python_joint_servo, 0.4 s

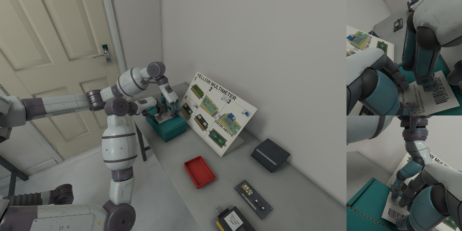R joints 84 12 -42 116 4 -93 40, 793 58 922, 41 5 -91, 91 11 41, 17, tips 21 39 153, 30 76 154, 6 77 154. L joints 100 20 -35 76 72 -91 -34, 883 63 900, 0 0 -100, -31 95 0, 31, tips 24 -32 153, 29 -83 155, 6 -84 155. Torso joints 277. Base. Camera 567 -559 1516, 35 64 -68, 88 -47 1
right.servo_j([1.459, 0.213, -0.729, 2.019, 0.075, -1.627, 0.699])
right.gripper.move(0.017)
right.move_thumb(0.021, 0.039, 0.153)
right.move_index(0.030, 0.076, 0.154)
right.move_middle(0.006, 0.077, 0.154)
left.servo_j([1.747, 0.355, -0.616, 1.324, 1.262, -1.597, -0.591])
left.gripper.move(0.031)
left.move_thumb(0.024, -0.032, 0.153)
left.move_index(0.029, -0.083, 0.155)
left.move_middle(0.006, -0.084, 0.155)
torso.move(0.277)
base.move(0.000, 0.000, 0.000)

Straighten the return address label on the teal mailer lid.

right.servo_j([1.544, 0.224, -0.741, 1.998, 0.239, -1.770, 0.739])
right.move_thumb(0.021, 0.039, 0.154)
right.move_index(0.030, 0.076, 0.155)
left.servo_j([1.739, 0.354, -0.620, 1.316, 1.259, -1.593, -0.599])
left.gripper.move(0.035)
left.move_thumb(0.020, -0.030, 0.153)
left.move_index(0.030, -0.084, 0.155)
left.move_middle(0.006, -0.088, 0.156)
